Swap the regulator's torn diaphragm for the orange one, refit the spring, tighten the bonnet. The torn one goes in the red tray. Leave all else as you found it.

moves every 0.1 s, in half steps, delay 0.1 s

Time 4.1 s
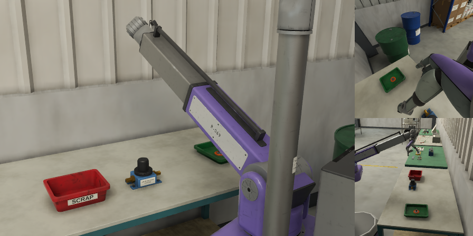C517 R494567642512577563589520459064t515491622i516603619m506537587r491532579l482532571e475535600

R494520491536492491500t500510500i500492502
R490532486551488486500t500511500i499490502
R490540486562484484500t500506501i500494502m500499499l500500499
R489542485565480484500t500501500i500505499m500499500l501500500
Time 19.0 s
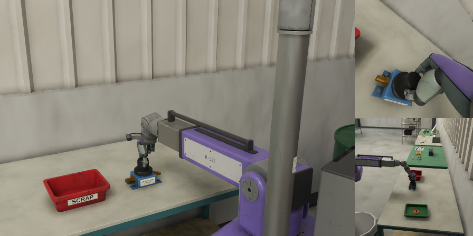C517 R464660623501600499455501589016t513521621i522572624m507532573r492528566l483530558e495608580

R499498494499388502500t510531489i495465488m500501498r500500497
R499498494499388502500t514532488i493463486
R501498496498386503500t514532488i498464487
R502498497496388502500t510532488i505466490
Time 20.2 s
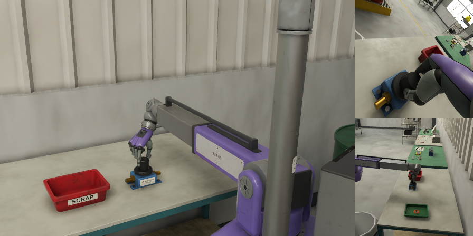C517 R464659622500600501454501411017t516520622i515572623m507533570r492528564l483531556e483608626

Rt504532489i506467491
hold
Rt505533488i501466489
Rt515535487i489466487
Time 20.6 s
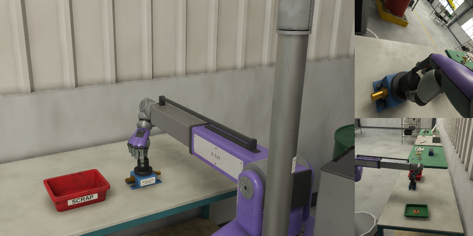C517 R463660622499600501466501406013t506521621i534566623m507533570r492528564l483531556e481608626

R501498498500500500500t520535486i490466486
Rt519536486i498465487
R497498501i503466488
Rt505537486i505468490
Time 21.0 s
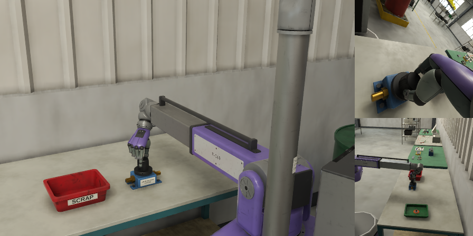C517 R463659622499600501467501406017t519519622i515570623m507533570r492528564l483531556e481608626

hold
Rt500536487
R501498498500500500500
hold
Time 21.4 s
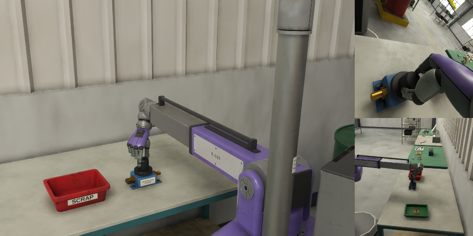C517 R463659622500600502467502406017t523519622i515571623m507533570r492528564l483531556e480608626

Rt499536486i506467489
hold
R503498499t498528491i504474493
R506498499497504501500t499510498i501491499r500500499
R509498497496508499500t500499500i500501500r500500499l500500499
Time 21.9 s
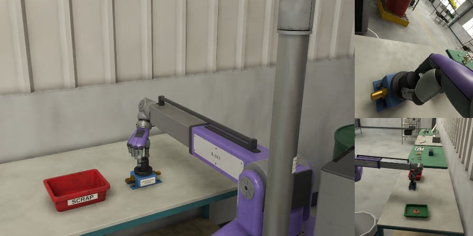C517 R463659622500600502466501406018t522519622i514572623m507533570r492528564l483531556e481608626

R509498497497512501500t501499500r499500500l500500499
R507498497497514501500t502499500r499500500l500500501
R503498499499522502500i500499500r500500501l500500501
R500498500500536500500t501497500i500502500r501500500
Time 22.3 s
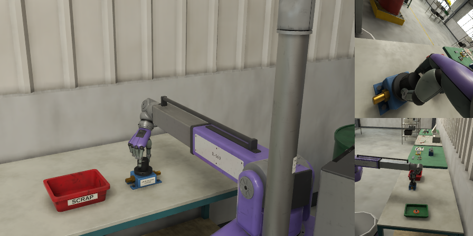C517 R464659622500600500457500410021t522517622i514574623m507533570r492528565l483531556e484608626

R501498498500566500500t498495500i500506500m500500504r500500503l500500502
R501498498500592500500t496494500i501510500m500501505r500501506l500500508
R503498499502608501500t494497500i500507500m499502511l500500510
R500496500502608501500t495499500i500503500r500502507l500501510
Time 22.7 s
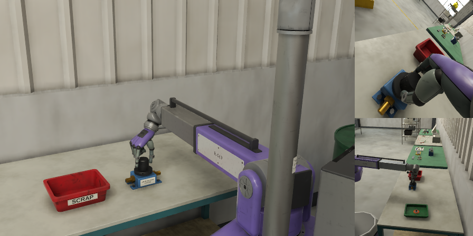C517 R464660622501600500422500438030t520512622i515581623m507533574r492529569l482531561e492608621

R500496500502610501500r499502506
R501498498502610501500m500501503l500501505
R503498499502612501500t499500500m500501503r499501503
R503498499502612501500m500501503
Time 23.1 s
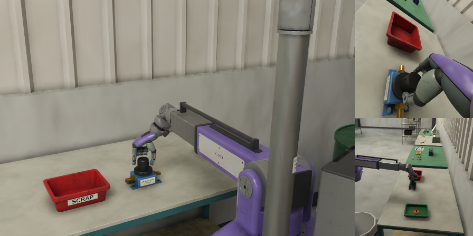C517 R464660622501600499401501517032t516512622i515583623m506535583r491531577l482532569e502608599

R503498499503610499500t499501500m500501503
R501498498503610499500m500501503
R501498498503610499500
R500498500503610499500
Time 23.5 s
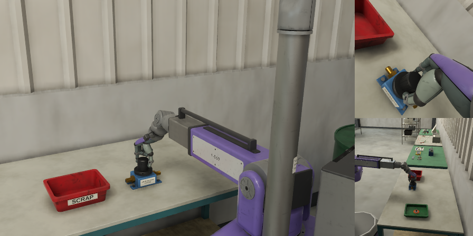C517 R464660622500600498438502579031t515512622i515583623m506536586r491531578l482532570e497608582

R500498500504612498500
R500498500504612498500
R503496499504612498500
R503496499501612498500
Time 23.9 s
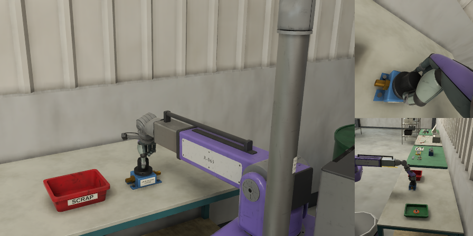C517 R464660622499600499508501600031t515513622i515582623m506536586r491531578l482532570e481608575

R503498499501612498500
R502498501499612497500
R503498499501612496500
R503496499499612497500
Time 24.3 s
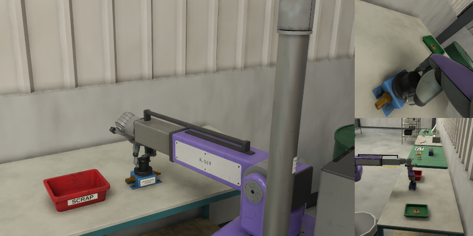C517 R465660622499600500573501568031t515513622i515582623m506536586r491531578l482532570e464608582

R501498498499612497500
R501498498498606499500t500501500i500501500
R501498498497586498500t500505500i500497500
R501496498497558498500t500508500i500494500
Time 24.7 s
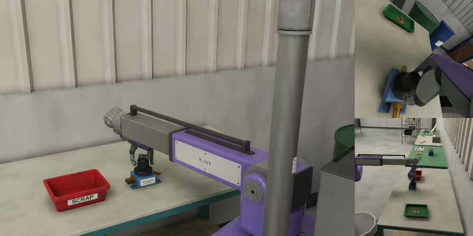C517 R464660622499600501600501506030t515514622i515582623m506536586r491531578l482532570e454608597

Rt500510500i500491500
R503496499498504499500t500508500i500490500
R503498499500486500500t500495500i500494500
R503498499500470500500t501504498i501491499m500500499r500500498l501500500
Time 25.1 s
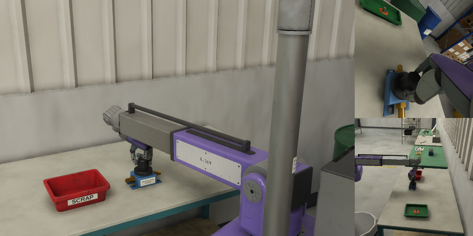C517 R465659622500600500600500497022t515518623i514575623m506536586r491531578l482532570e453608600

R501498498500440500500t501519494i503478496m500498496r501499496l501500497
R500498500500410500500t503532489i506466490l502499496
R500498500500392500500m500498496r500499496
R499498502502388501500t505533488i501463487m500498496r500499496l502500496
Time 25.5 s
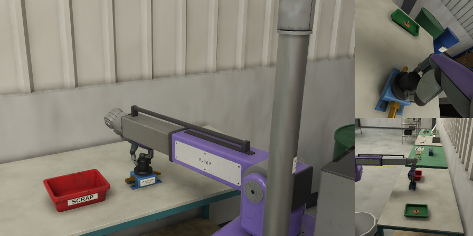C517 R465659622500600499588500547015t508521621i531568623m506534583r492530575l483531566e459608587

R498498503502386501500t513533489i490465487m500498496r500499496l501499496
R496496502502388501500t517532488i490464486m500499496r500499496l501499496
R499498497502388501500t516533488i499464487m500499496r500499496l501499496
R499498497501388503500t511532488i503465489m500499496r500499496
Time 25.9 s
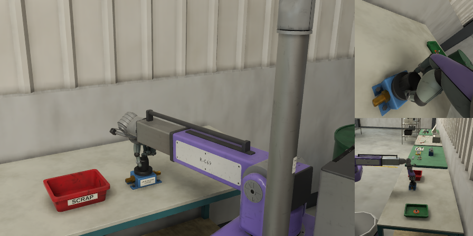C517 R465659623501600499532501595017t517520622i516572623m506533578r492529570l484530561e475608576

R497498498501388503500t506530489i504468490m500499496r500499496
R495498497501390503500t501528491i505469492m500499496r500499496l500501498
R495498497502388501500t500526492i505470492r500500496
R496498495502388501500m500500497l500501499
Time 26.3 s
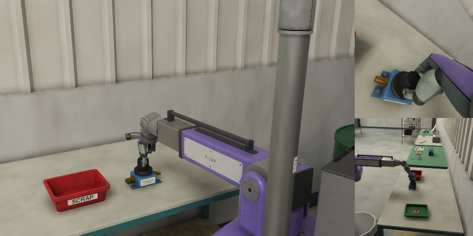C517 R464659623501600499459502591016t519521622i514573623m507531573r492528566l483530558e492608578

R498498496501388503500t502524493i504471493r500500497l500501499
R499498494499388504500t502523493i504472493
R499498494499386504500m500501498r500500497
R499498494499386502500
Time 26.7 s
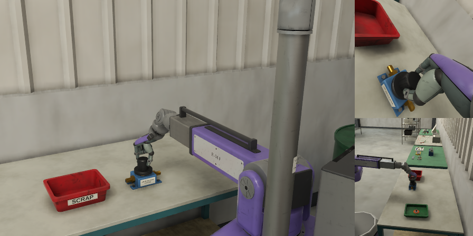C517 R464659623501600500408501539017t518520622i514573623m507532571r492528564l483531556e501608592

R500498493499386502500t503527491i505468491
R500498493499386502500t503529490i506466490
R502498494497386501500t504531489i506465489
R503498495497386501500
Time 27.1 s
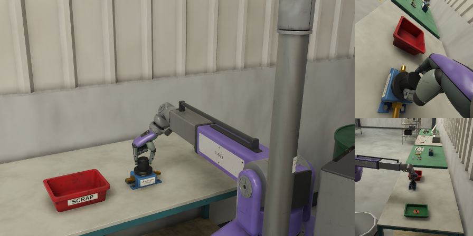C517 R464659622501600501406501465017t517520622i514572623m507532570r492528564l483531556e498608612

R503496495497388501500t504531489
R503496495497392501500
R503498495497410501500
R505498496498434499500
